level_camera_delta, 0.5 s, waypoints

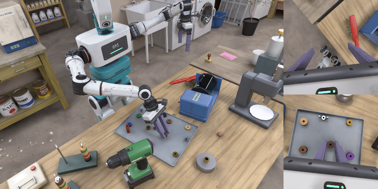R 53 800 632, 34 91 -25, -60 0 -80, 28. L 239 602 1230, 0 100 0, 21 0 -98, 128. Base. Camera 832, -6 64 77, 100 9 0

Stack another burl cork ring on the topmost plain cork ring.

R427441482502515501495 L500500500 B500500500
